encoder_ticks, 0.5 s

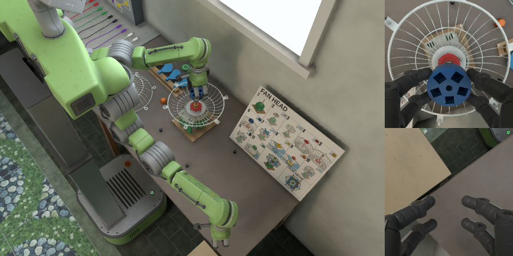R joints 85 0 69 38 129 136 -12, 122 -669 98, 0 1 -100, 56 83 1, 36, tips 19 -26 147, 18 26 146, -18 26 147, -18 -26 147. L joints -48 25 76 9 57 -143 -8, 435 -196 228, -1 0 -100, 38 93 -1, 46, tips 19 31 146, 18 -31 146, -18 -29 146, -18 30 146. Torso joints 729. Base. Camera -165 -854 1350, 35 40 -84, 75 -66 0
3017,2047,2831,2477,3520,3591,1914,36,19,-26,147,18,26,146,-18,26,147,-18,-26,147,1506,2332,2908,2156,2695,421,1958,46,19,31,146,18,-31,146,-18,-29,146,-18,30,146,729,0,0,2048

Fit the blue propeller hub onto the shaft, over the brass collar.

3017,2042,2854,2454,3525,3584,1919,36,19,-26,147,18,26,146,-18,26,147,-18,-25,147,1502,2310,2887,2209,2699,407,1969,31,19,23,145,18,-18,143,-18,-19,144,-18,18,143,726,0,0,2048
